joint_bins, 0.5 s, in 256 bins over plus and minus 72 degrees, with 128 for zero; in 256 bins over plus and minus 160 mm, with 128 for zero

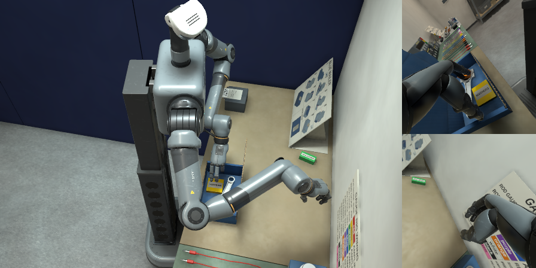R joints 2 57 -12 120 49 -62 11, 530 -300 1104, 0 0 -100, 93 38 0, 32, tips 17 23 123, 26 71 125, 6 71 125, -15 71 121. L joints 29 43 -102 122 12 -38 10, 175 -48 917, 1 -1 -100, 12 99 0, 95, tips 16 9 123, 29 -103 124, 6 -103 125, -13 -40 67. Torso joints 878. Base. Camera 177 -1084 2406, -4 64 -77, 100 3 -2

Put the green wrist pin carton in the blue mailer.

128 128 128 128 128 128 128 85 128 128 128 128 128 128 128 128 128 128 128 128 119 169 135 145 116 144 135 255 128 128 128 128 128 128 128 128 128 128 128 128 128 128 128 128
